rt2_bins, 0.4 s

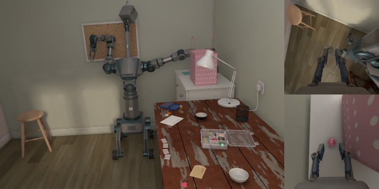R -65 -883 134, -57 -3 -82, -4 100 0, 45. L 34 372 325, 19 26 -95, 39 -91 -17, 22. Base. Camera -2438 -279 731, 95 6 -32, 4 -100 -7

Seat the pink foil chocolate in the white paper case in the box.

0 115 128 108 128 128 128 136 128 128 128 128 128 128 198 128 128 128
